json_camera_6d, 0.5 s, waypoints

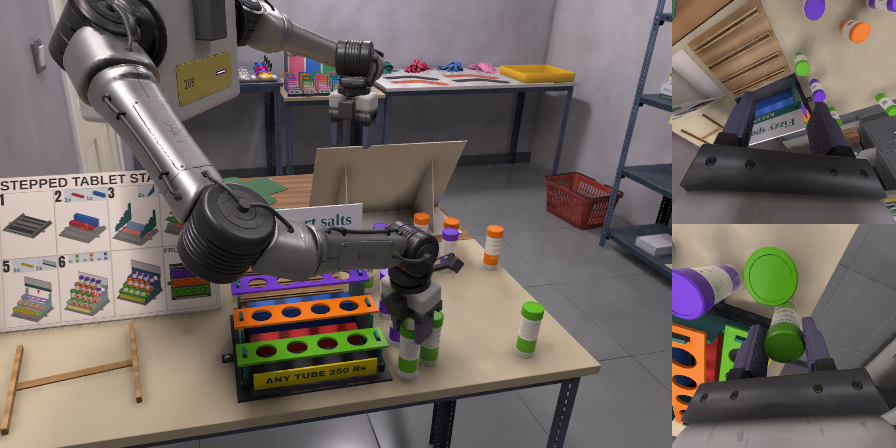R 137 185 992, 11 84 53, 69 32 -65, 40. L 37 -186 1217, -1 91 42, 92 18 -35, 60. Base. Camera 695, 2 -91 -42
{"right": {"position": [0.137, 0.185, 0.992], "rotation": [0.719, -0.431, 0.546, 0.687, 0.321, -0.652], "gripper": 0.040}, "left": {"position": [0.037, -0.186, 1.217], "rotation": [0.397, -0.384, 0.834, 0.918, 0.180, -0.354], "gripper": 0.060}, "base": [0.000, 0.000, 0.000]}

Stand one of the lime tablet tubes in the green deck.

{"right": {"position": [0.119, 0.111, 0.957], "rotation": [0.843, -0.361, 0.399, 0.522, 0.368, -0.769], "gripper": 0.034}, "left": {"position": [0.037, -0.186, 1.217], "rotation": [0.397, -0.384, 0.834, 0.918, 0.179, -0.354], "gripper": 0.060}, "base": [0.000, 0.000, 0.000]}
